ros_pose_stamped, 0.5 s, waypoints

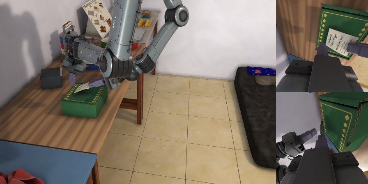R 299 -12 133, 93 20 -30, -31 2 -95, 0. L 386 8 147, 24 -2 -97, -97 5 -24, 0. Base. Camera -86 1044 775, 12 -84 -53, -99 -15 0
right_pose: {position: {x: 0.2987, y: -0.0116, z: 0.1330}, orientation: {x: -0.606, y: 0.532, z: -0.352, w: 0.475}}
right_gripper: {position: 0.0002}
left_pose: {position: {x: 0.3864, y: 0.0082, z: 0.1467}, orientation: {x: -0.684, y: 0.719, z: -0.090, w: 0.083}}
left_gripper: {position: 0.0000}
base: {forward: 0.0000, left: 0.0000, turn_left: 0.000}

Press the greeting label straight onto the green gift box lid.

right_pose: {position: {x: 0.2971, y: -0.0137, z: 0.1217}, orientation: {x: -0.602, y: 0.537, z: -0.356, w: 0.472}}
right_gripper: {position: 0.0000}
left_pose: {position: {x: 0.3800, y: -0.0004, z: 0.1324}, orientation: {x: -0.684, y: 0.720, z: -0.086, w: 0.084}}
base: {forward: 0.0000, left: -0.0001, turn_left: 0.000}
